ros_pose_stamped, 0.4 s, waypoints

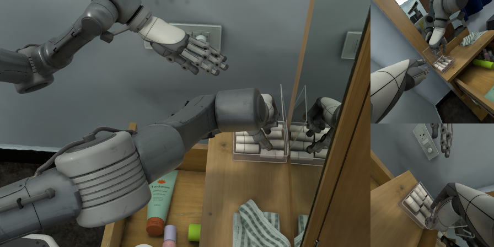R 683 301 689, 40 1 -92, -3 100 0, 16, tips 15 29 134, 16 75 136, 7 48 78, -11 43 71. L 474 452 721, 23 -6 -97, -94 24 -24, 39, tips 30 -105 101, 29 -154 106, 5 -166 110, -19 -156 105. Camera 594 -451 1547, -8 67 -74, 99 10 -2
right_pose: {position: {x: 0.6831, y: 0.3013, z: 0.6893}, orientation: {x: -0.012, y: 0.978, z: 0.002, w: 0.206}}
right_gripper: {position: 0.0160}
right_thumb: {thumb_x: 0.0151, thumb_y: 0.0293, thumb_z: 0.1342}
right_index: {index_x: 0.0158, index_y: 0.0749, index_z: 0.1357}
right_middle: {middle_x: 0.0069, middle_y: 0.0480, middle_z: 0.0778}
right_ring: {ring_x: -0.0111, ring_y: 0.0431, ring_z: 0.0709}
left_pose: {position: {x: 0.4745, y: 0.4519, z: 0.7210}, orientation: {x: -0.610, y: 0.783, z: -0.095, w: 0.075}}
left_gripper: {position: 0.0390}
left_thumb: {thumb_x: 0.0305, thumb_y: -0.1046, thumb_z: 0.1005}
left_index: {index_x: 0.0289, index_y: -0.1538, index_z: 0.1064}
left_middle: {middle_x: 0.0046, middle_y: -0.1659, middle_z: 0.1100}
left_ring: {ring_x: -0.0190, ring_y: -0.1561, ring_z: 0.1051}

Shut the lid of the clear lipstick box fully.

right_pose: {position: {x: 0.6776, y: 0.3079, z: 0.7769}, orientation: {x: -0.013, y: 0.958, z: 0.005, w: 0.288}}
right_gripper: {position: 0.0147}
right_thumb: {thumb_x: 0.0146, thumb_y: 0.0295, thumb_z: 0.1341}
right_index: {index_x: 0.0156, index_y: 0.0732, index_z: 0.1358}
right_middle: {middle_x: 0.0069, middle_y: 0.0470, middle_z: 0.0793}
right_ring: {ring_x: -0.0111, ring_y: 0.0433, ring_z: 0.0702}
left_pose: {position: {x: 0.4742, y: 0.4519, z: 0.7214}, orientation: {x: -0.610, y: 0.783, z: -0.096, w: 0.076}}
left_gripper: {position: 0.0392}
left_thumb: {thumb_x: 0.0303, thumb_y: -0.1046, thumb_z: 0.1006}
left_index: {index_x: 0.0287, index_y: -0.1561, index_z: 0.1031}
left_middle: {middle_x: 0.0046, middle_y: -0.1660, middle_z: 0.1098}
left_ring: {ring_x: -0.0191, ring_y: -0.1561, ring_z: 0.1055}
